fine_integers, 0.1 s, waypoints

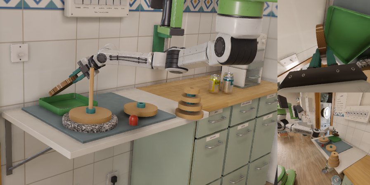R 1056 373 163, 48 60 -64, -39 -51 -77, 21. Base. Camera -682 730 586, 90 -36 -26, -35 -93 7
105604,37258,16272,-21645,7433,-3561,2091,0,0,0

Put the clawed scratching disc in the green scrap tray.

105905,37163,13963,-21631,7435,-3564,0,-14,42,-1
